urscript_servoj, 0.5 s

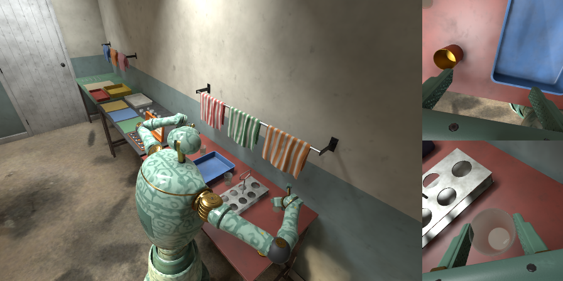R joints 93 80 -87 106 -81 55 -54, 532 -326 129, 41 57 -71, 81 -58 1, 58. L joints 139 87 -100 137 162 -136 104, 322 351 226, 0 0 -100, 0 -100 0, 110. Torso joints 241. Base. Camera -307 -724 1084, 53 64 -55, 78 -63 2
servoj([1.6152, 1.3993, -1.5126, 1.8557, -1.4174, 0.9524, -0.9499]) # right
rq_move(120) # right
servoj([2.4298, 1.5184, -1.7502, 2.3845, 2.8307, -2.3683, 1.8070]) # left
rq_move(0) # left
set_torso([0.241])
set_base([0.000, 0.000, 0.0000])

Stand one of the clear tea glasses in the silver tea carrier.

servoj([1.6529, 1.2060, -1.4811, 1.8406, -1.3865, 1.1382, -1.1477]) # right
rq_move(127) # right
servoj([2.4311, 1.5185, -1.7494, 2.3842, 2.8331, -2.3698, 1.8082]) # left
